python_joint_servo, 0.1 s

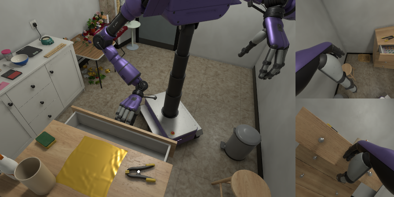R joints -35 34 -24 104 -73 -74 121, 371 -629 28, 46 -47 -76, 53 -54 65, 92, tips 26 22 218, 37 142 219, 7 139 219, -21 143 213, -48 146 191. L joints 78 33 -68 129 57 -90 83, 600 39 564, -7 -23 -97, -98 18 2, 168, tips 26 19 216, 37 -182 218, 7 -183 219, -22 -184 213, -49 -181 180. Torso joints 726. Camera 1113 -851 1118, -63 31 -72, 41 91 4
right.servo_j([-0.611, 0.600, -0.420, 1.815, -1.281, -1.293, 2.111])
right.gripper.move(0.092)
right.move_thumb(0.026, 0.022, 0.218)
right.move_index(0.037, 0.142, 0.219)
right.move_middle(0.007, 0.139, 0.219)
right.move_ring(-0.021, 0.143, 0.213)
right.move_little(-0.048, 0.146, 0.191)
left.servo_j([1.358, 0.581, -1.194, 2.256, 0.987, -1.570, 1.445])
left.gripper.move(0.168)
left.move_thumb(0.026, 0.019, 0.216)
left.move_index(0.037, -0.182, 0.218)
left.move_middle(0.007, -0.183, 0.219)
left.move_ring(-0.022, -0.184, 0.213)
left.move_little(-0.049, -0.181, 0.180)
torso.move(0.726)

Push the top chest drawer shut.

right.servo_j([-0.567, 0.648, -0.376, 1.792, -1.192, -1.227, 2.095])
right.gripper.move(0.098)
right.move_thumb(0.026, 0.021, 0.218)
right.move_middle(0.006, 0.150, 0.220)
right.move_ring(-0.022, 0.143, 0.213)
left.servo_j([1.359, 0.579, -1.194, 2.253, 0.989, -1.570, 1.443])
left.move_thumb(0.026, 0.018, 0.216)
